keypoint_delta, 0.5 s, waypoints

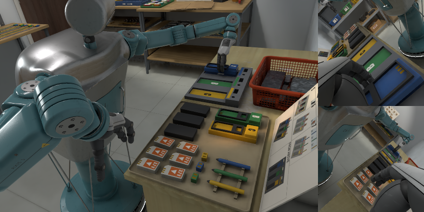R -131 366 389, -1 100 0, 33 0 95, 96, tips 15 -12 123, 21 106 124, 4 106 125. L 273 519 1136, 0 100 0, 45 0 90, 52, tips 15 -12 124, 21 -79 125, 4 -80 125. Base. Camera 1317, -5 54 84, 100 9 0

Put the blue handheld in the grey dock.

R498500500502500500504499500t500500500i500500500 L498503498495499487508500513t502467492i499521495m500512497 B500499500
